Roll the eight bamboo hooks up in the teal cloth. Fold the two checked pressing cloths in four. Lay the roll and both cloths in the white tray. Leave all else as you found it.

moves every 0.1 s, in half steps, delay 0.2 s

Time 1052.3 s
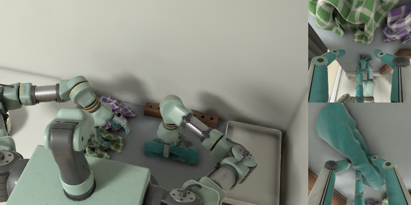C549 R513794447499600500403499474023t500481646i521512646m487505643e562743397 L464775451546588489478524595079t500548647i541476647m458476647e369721442

hold
hold
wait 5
Rt500499500
R500506496t500500501i497498500m496504503
R500504496i496497500
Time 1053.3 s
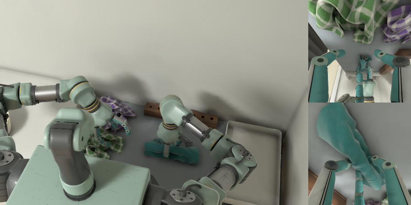C549 R513794447499600500403499474023t500481646i521512646m487505643e562743397 L464775451546588489478524595079t500548647i541476647m458476647e369721442

Rt500502500m498503503
R500502496t500502500i495497500
Rt500504500i499499500m500502503
R500502496t500504498i494496497m501502500
R500502496t500509496i488493494m507498497
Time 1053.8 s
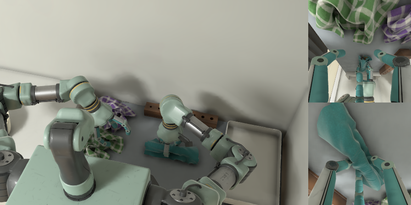C549 R513793447499600499403499474021t500482647i520512648m487506645e562742397 L464775451546588489478524595079t500548647i541476647m458476647e369721442

Rt500512495i483490492m511495495
R500500496
Rm509497496
hold
Rm509498496
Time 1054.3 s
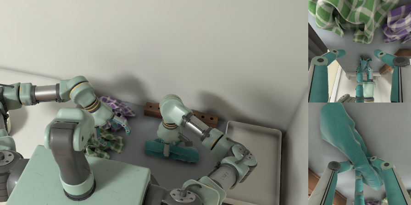C549 R513793447500600499403499474013t500488645i517511646m490503643e562742398 L464775451546588489478524595079t500548647i541476647m458476647e369721442

hold
hold
hold
hold
hold
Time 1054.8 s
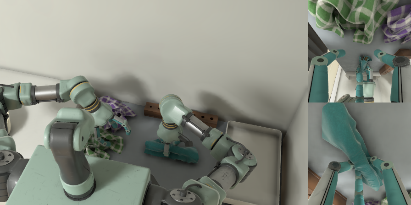C549 R513793447500600499403499474013t500488645i517511646m490503644e562742398 L464775451546588489478524595079t500548647i541476647m458476647e369721442

hold
hold
hold
hold
hold
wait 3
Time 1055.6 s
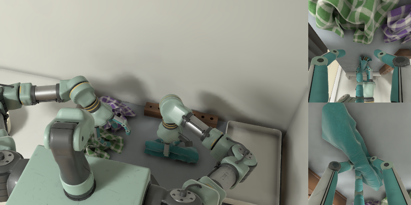C549 R513793447500600499403499474013t500488645i517511646m490503644e562742398 L464775451546588489478524595079t500548647i541476647m458476647e369721442

hold
hold
hold
hold
hold
hold
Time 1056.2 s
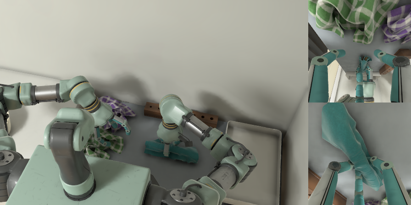C549 R513793447500600499403499474013t500488645i517511646m490503644e562742398 L464775451546588489478524595079t500548647i541476647m458476647e369721442

hold
hold
hold
hold
hold
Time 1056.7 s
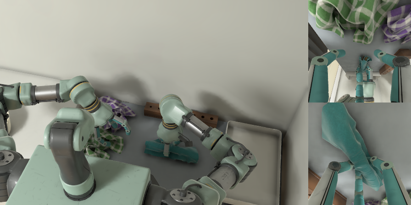C549 R513793447500600499403499474013t500488645i517511646m490503643e562742398 L464775451546588489478524595079t500548647i541476647m458476647e369721442

hold
hold
hold
hold
hold
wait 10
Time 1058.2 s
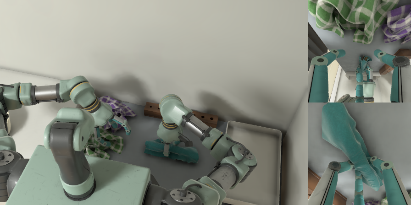C549 R513793447500600499403499474013t500488645i517511646m490503643e562742398 L464775451546588489478524595079t500548647i541476647m458476647e369721442

R498498498
R498494498
R500490498
R500488498t500505498i488493495m506499498
R500486498t500502499i492495497m502501499
R500484496t500501500i494496498m501502500
